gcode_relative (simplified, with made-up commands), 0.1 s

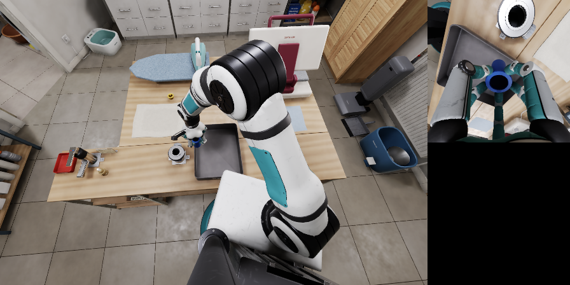R 346 405 209, 0 -1 -100, 100 -3 0, 45, tips 0 -31 146, 29 -10 146, 18 25 146, -18 24 146, -29 -9 147. Base. Head 17 65. Camera -1 207 1008, 40 12 -91, 29 -96 0

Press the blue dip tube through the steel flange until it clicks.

G91 G1 X-12.7 Y20.4 Z-0.1 A0.0 B0.0 C0.0 S30.3
